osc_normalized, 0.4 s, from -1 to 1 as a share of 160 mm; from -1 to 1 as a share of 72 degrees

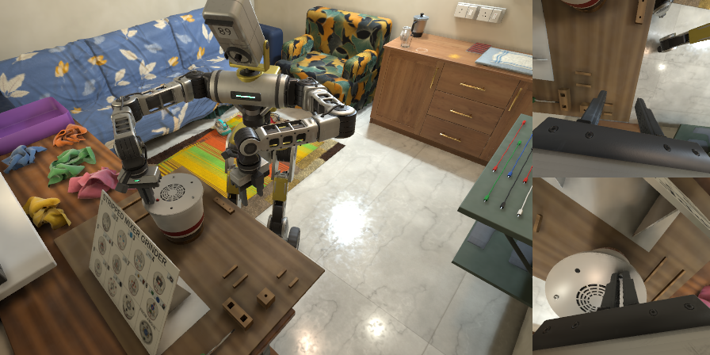R 540 -211 221, -1 0 -100, 28 -96 0, 7. L 480 120 244, 0 0 -100, -82 58 0, 51. Base. Camera 1123 347 927, -72 -20 -67, -24 97 -3

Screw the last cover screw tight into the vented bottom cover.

[0.001, 0.000, -0.021, 0.000, 0.000, 0.000, 1.00, 0.000, 0.000, 0.000, 0.000, 0.000, 0.000, 0.08, 0.000, 0.000, 0.000]
